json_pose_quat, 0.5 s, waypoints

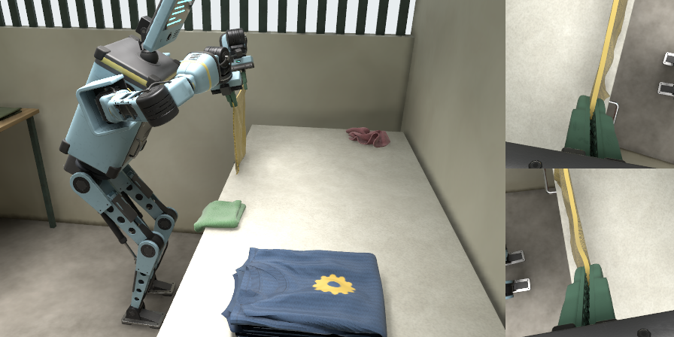R 468 -112 1100, 19 46 -87, 98 0 21, 3. L 470 155 1094, 21 -28 -94, -98 1 -22, 3. Base. Camera 722 -1649 1540, -11 90 -41, 99 12 0
{"right": {"position": [0.468, -0.112, 1.100], "rotation": [0.090, -0.666, -0.701, -0.239], "gripper": 0.003}, "left": {"position": [0.470, 0.155, 1.094], "rotation": [0.023, 0.682, -0.709, 0.178], "gripper": 0.003}, "base": [0.000, 0.000, 0.000]}

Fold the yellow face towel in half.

{"right": {"position": [0.468, -0.112, 1.101], "rotation": [0.087, -0.667, -0.699, -0.240], "gripper": 0.000}, "left": {"position": [0.471, 0.155, 1.094], "rotation": [0.021, 0.682, -0.709, 0.180], "gripper": 0.000}}
